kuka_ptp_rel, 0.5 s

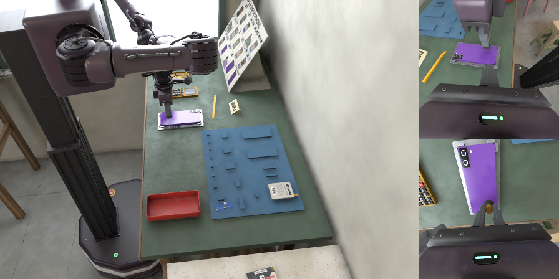R joints 88 9 -114 115 -69 -12 24, 288 1 71, 0 -1 -100, -15 -99 1, 16. L joints 75 81 -124 130 -18 10 -154, 275 112 94, 4 -78 -63, -99 4 -12, 0. Torso joints 836. Base. Camera 209 -1009 947, 16 67 -72, 97 -26 -2

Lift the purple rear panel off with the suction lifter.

R: PTP_REL {A1 -1.22, A2 -3.38, A3 -0.08, A4 -3.48, A5 0.25, A6 0.10, A7 0.17}
R: GRIP(0.0)
L: PTP_REL {A1 -13.96, A2 -16.74, A3 -3.26, A4 -4.25, A5 18.55, A6 -11.91, A7 -13.80}
SET_torso({t1 2.3})
